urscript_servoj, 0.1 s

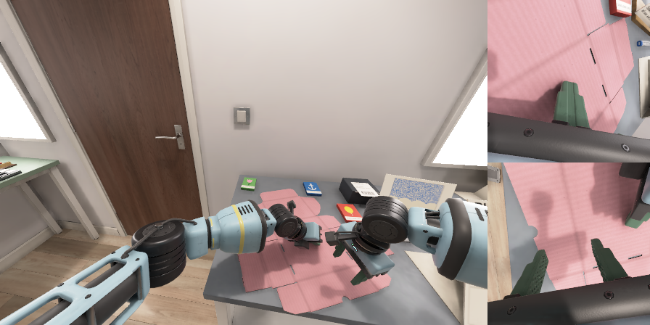R joints 120 44 -103 104 85 -74 -53, 521 -205 63, 10 4 -99, 91 41 11, 60. L joints 97 1 -86 60 76 -37 45, 622 -152 18, 31 -65 -70, -30 -76 57, 0. Torso joints 395. Base. Camera 207 21 527, 86 18 -47, 20 -98 0
servoj([2.0977, 0.7656, -1.7998, 1.8188, 1.4868, -1.2865, -0.9281]) # right
rq_move(115) # right
servoj([1.6943, 0.0186, -1.5036, 1.0470, 1.3250, -0.6476, 0.7895]) # left
rq_move(255) # left
set_torso([0.395])
set_base([0.000, 0.000, 0.0000])

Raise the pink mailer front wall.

servoj([2.0877, 0.8475, -1.8074, 1.9361, 1.4163, -1.2520, -0.8779]) # right
rq_move(116) # right
servoj([1.6838, -0.0077, -1.4867, 0.9776, 1.3858, -0.6724, 0.7063]) # left
rq_move(254) # left
